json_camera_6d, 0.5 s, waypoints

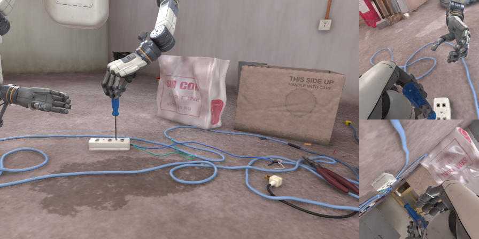R -393 -35 807, 83 17 -53, 52 9 85, 50, tips 15 14 124, 21 79 125, 4 79 125, -12 80 122, -27 82 109. L -202 -84 792, -30 85 44, 83 0 56, 11, tips 16 -34 123, 21 -58 126, 5 -61 124, -13 -52 122, -28 -55 109. Camera 329, 7 -96 -26
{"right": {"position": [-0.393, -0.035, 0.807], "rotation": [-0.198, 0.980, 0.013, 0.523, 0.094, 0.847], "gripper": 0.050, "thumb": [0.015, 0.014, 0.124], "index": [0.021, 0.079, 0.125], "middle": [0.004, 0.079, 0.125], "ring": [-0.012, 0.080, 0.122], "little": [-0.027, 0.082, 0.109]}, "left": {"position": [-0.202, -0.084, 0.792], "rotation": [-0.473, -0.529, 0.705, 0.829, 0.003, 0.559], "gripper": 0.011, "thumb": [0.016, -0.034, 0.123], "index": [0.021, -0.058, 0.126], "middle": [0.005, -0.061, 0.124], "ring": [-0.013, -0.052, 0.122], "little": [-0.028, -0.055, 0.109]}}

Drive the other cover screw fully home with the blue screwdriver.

{"right": {"position": [-0.394, -0.035, 0.807], "rotation": [-0.198, 0.980, 0.022, 0.527, 0.087, 0.845], "gripper": 0.050, "thumb": [0.015, 0.014, 0.125], "index": [0.021, 0.079, 0.125], "middle": [0.004, 0.080, 0.125], "ring": [-0.012, 0.080, 0.122], "little": [-0.027, 0.082, 0.109]}, "left": {"position": [-0.201, -0.091, 0.793], "rotation": [-0.480, -0.532, 0.697, 0.823, 0.002, 0.568], "gripper": 0.001, "thumb": [0.015, -0.062, 0.111], "index": [0.020, -0.041, 0.119], "middle": [0.005, -0.045, 0.117], "ring": [-0.013, -0.052, 0.122], "little": [-0.028, -0.056, 0.109]}}
